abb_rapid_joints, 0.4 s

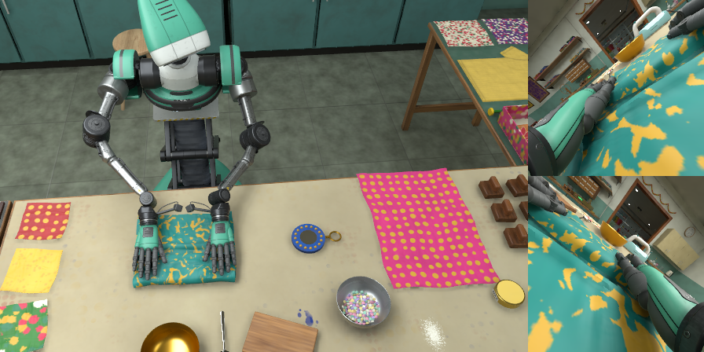R joints 97 21 -107 62 21 -39 89, 790 -100 827, 47 0 -88, 88 0 47, 30, tips 56 104 74, 27 145 93, 4 153 102, -17 145 97, -40 123 85. L joints 68 16 -50 61 4 -42 49, 795 113 827, 47 0 -88, -88 0 -47, 29, tips 56 -104 74, 27 -144 97, 4 -153 101, -18 -145 97, -39 -121 88. Torso joints 175. Base. Camera 1688 161 2270, -66 8 -75, 10 100 1
T_ROB_R: MoveAbsJ [97.0,20.6,-106.7,61.7,21.3,-38.6,89.2], vmax, fine, tool0;
T_ROB_R: g_MoveTo 30.0;
T_ROB_R: Set_thumb [56.2,104.2,73.7];
T_ROB_R: Set_index [27.3,144.9,93.5];
T_ROB_R: Set_middle [4.3,153.4,101.7];
T_ROB_R: Set_ring [-17.4,144.7,97.5];
T_ROB_R: Set_little [-39.9,122.9,85.1];
T_ROB_L: MoveAbsJ [67.9,15.9,-50.4,60.7,3.9,-42.2,49.5], vmax, fine, tool0;
T_ROB_L: g_MoveTo 29.3;
T_ROB_L: Set_thumb [55.5,-104.2,73.7];
T_ROB_L: Set_index [27.1,-143.8,96.9];
T_ROB_L: Set_middle [4.0,-153.3,101.2];
T_ROB_L: Set_ring [-17.6,-144.5,97.4];
T_ROB_L: Set_little [-39.5,-120.5,88.3];
Set_torso [175.4];
Set_base [0.0,0.0,0.0];

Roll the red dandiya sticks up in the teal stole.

T_ROB_R: MoveAbsJ [97.1,24.7,-106.1,70.0,18.8,-42.7,91.0], vmax, fine, tool0;
T_ROB_R: Set_thumb [55.6,103.6,74.4];
T_ROB_R: Set_index [26.9,143.1,96.9];
T_ROB_R: Set_middle [4.3,153.4,102.0];
T_ROB_R: Set_ring [-17.5,144.7,97.5];
T_ROB_R: Set_little [-40.0,122.6,85.3];
T_ROB_L: MoveAbsJ [64.3,19.1,-50.0,69.1,2.7,-46.3,50.6], vmax, fine, tool0;
T_ROB_L: g_MoveTo 32.0;
T_ROB_L: Set_thumb [56.2,-103.2,75.6];
T_ROB_L: Set_index [27.0,-145.8,93.3];
T_ROB_L: Set_middle [4.1,-152.5,102.1];
T_ROB_L: Set_ring [-17.9,-144.1,97.5];
T_ROB_L: Set_little [-39.5,-122.9,84.9];
Set_base [-0.1,0.0,0.0];
